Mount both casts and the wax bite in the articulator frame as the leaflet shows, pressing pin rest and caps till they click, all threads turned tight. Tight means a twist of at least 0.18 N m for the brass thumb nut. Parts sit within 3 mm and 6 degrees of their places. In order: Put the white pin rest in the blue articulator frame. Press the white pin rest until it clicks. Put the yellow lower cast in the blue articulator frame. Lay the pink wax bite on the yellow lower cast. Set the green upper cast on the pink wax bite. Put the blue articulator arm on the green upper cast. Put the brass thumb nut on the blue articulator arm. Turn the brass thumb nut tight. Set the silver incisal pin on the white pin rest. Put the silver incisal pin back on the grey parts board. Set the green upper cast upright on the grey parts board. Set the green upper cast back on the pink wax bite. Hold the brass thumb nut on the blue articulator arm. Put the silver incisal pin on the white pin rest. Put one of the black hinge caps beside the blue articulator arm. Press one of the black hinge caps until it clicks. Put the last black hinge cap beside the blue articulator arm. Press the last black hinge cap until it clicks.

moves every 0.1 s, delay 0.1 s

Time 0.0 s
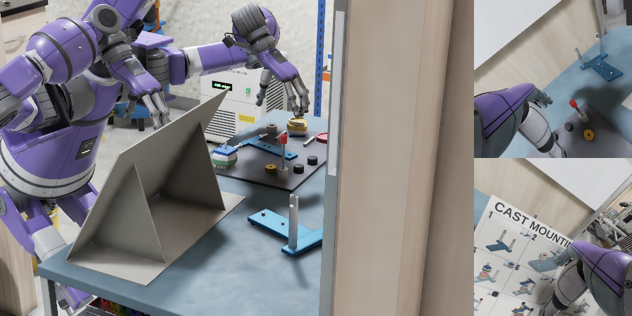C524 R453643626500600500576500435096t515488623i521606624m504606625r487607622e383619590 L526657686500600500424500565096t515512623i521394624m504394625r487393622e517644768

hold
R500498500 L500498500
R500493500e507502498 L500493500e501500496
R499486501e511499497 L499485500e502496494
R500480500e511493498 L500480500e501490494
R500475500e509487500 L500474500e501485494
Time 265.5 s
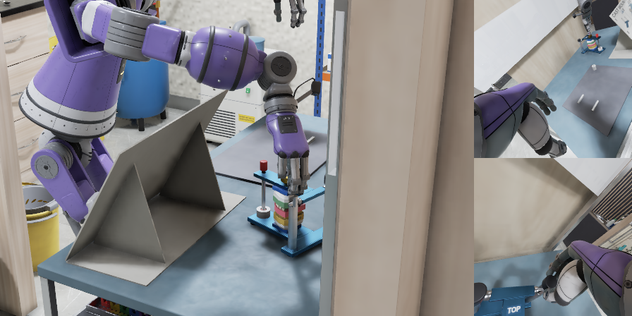C524 R527660583500600500516500401021t515527625i524563626m506563624r490541561e449593613 L538626780500600500443500582058t514490624i523417626m506417625r490460566e475602848

Rt501502499r500499502
R499501500501500499500r500500502
R499503500502500498500i500498500
R499505500503501497500t501505499m500499500r500500501
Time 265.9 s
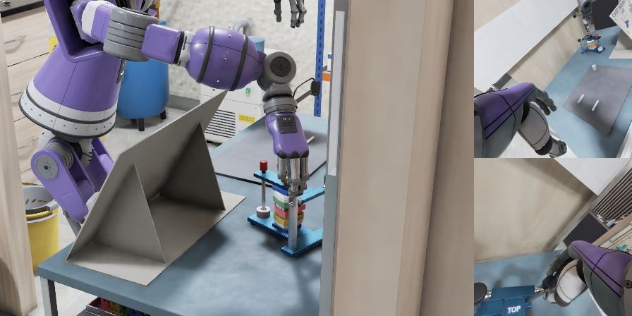C524 R526660583501600501516501401021t515527624i524563625m506564625r490541563e448593612 L538626780500600500443500582058t514490624i523417626m506417625r490460566e475602848

R499506501t501509498i500495499m500497499r500500499
R499506501501500499500t501512497i499493498m500496499r500500497
R500506500t501509498i499494498
R500506500t501507499m500498500r500500497
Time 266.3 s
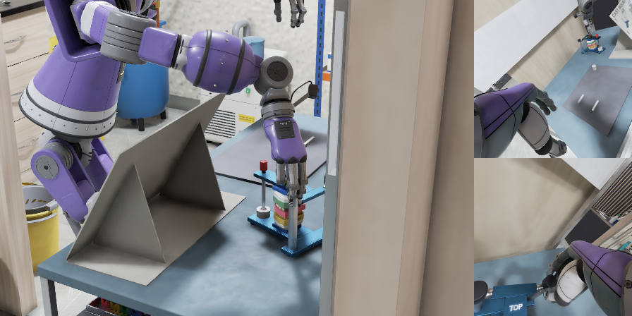C524 R526663584503600503515503401019t515529624i524563626m506563625r490541561e447594612 L538626780500600500443500582058t514490624i523417626m506417625r490460566e475602848

R500507500t501505499i499496499m500499500r500501497
R500508500t501504500r500501498
Rt501503500i499497500m500499500r500501500
Rt501503500m500501500r500500502
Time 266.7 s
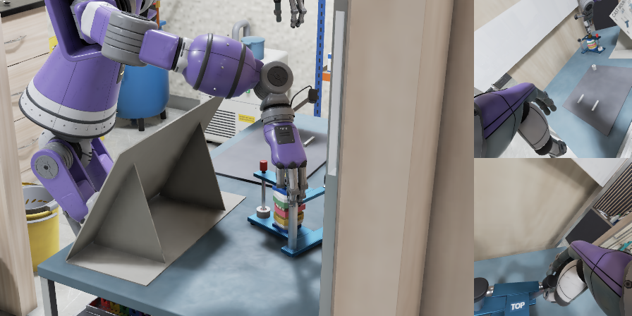C524 R526665584503600503516503401020t515527625i524563626m506562625r490542559e448595612 L538626780500600500443500582058t514490624i523417626m506417625r490460566e475602848

Rt501503499m500501500r500499503
Ri500498499r500499503
Rt501502499
Rr500500502
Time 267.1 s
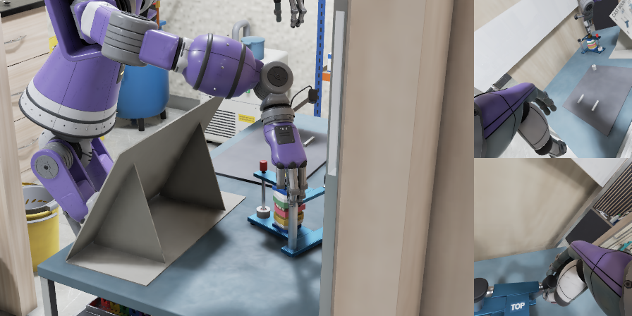C524 R526665584503600503516503401021t515527624i524563626m506563625r490541562e448595612 L538626780500600500443500582058t514490624i523417626m506417625r490460566e475602848

Rt500502500
Rt500504500
Rt500507499m500499500
Rt501505499r500500499
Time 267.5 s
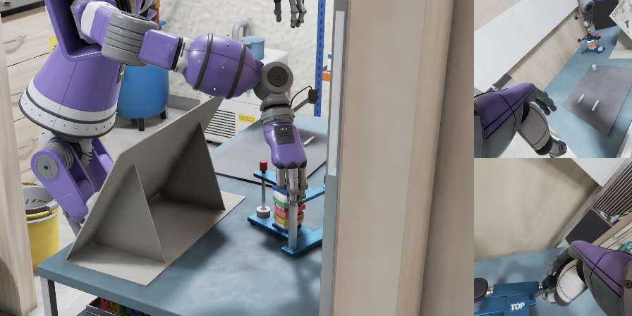C524 R526665584503600503516503401021t515527625i524563625m506563625r490541563e448595612 L538626780500600500443500582058t514490624i523417626m506417625r490460566e475602848

hold
Rt500502500i500499500
Rt500499500i500499500m500501500r500500501
Ri500501500r500500501
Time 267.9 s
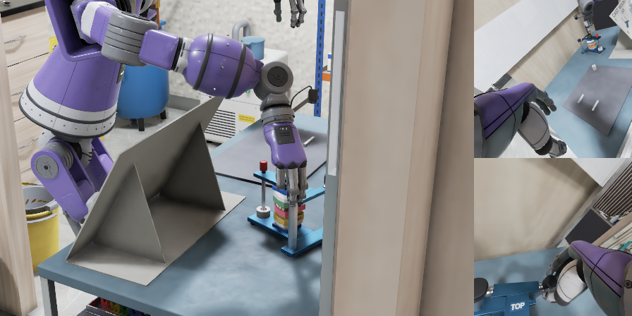C524 R526665584503600503516503401021t515527625i524563626m506563625r490541562e448595612 L538626780500600500443500582058t514490624i523417626m506417625r490460566e475602848

Rt500498500i500502500m500503500
Rt500498500i500503500m500503500
Rt500497500i500503500m500504500
Rt500496500i500507500m500506500r500500501
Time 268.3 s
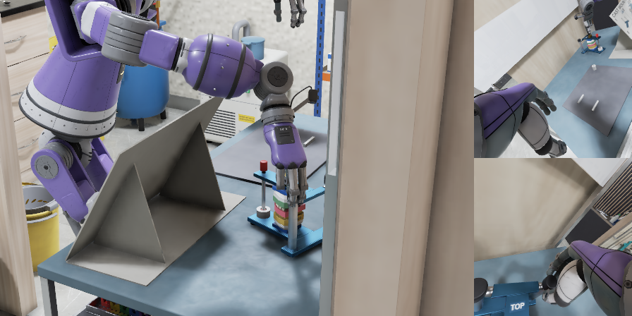C524 R526665584503600503515503401027t515524625i524566626m506566625r490541563e448595612 L538626780500600500443500582058t514490624i523417626m506417625r490460566e475602848

Rr500499502
Rt500499500i500504500
hold
R500494500r500500501
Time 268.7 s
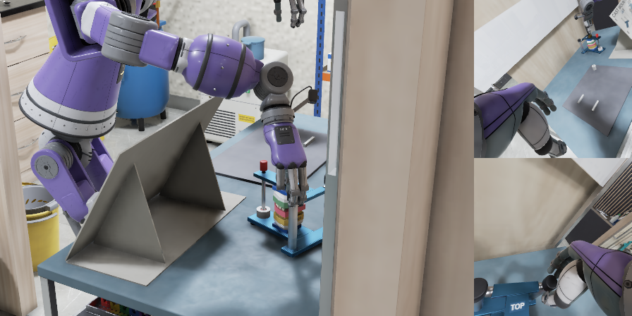C524 R526665584503600503516503401034t515522625i524571626m506571625r490540565e448595612 L538626780500600500443500582058t514490624i523417626m506417625r490460566e475602848

R500485501
R499482508499500501500
R497490518497500502500
R497499519497500503500
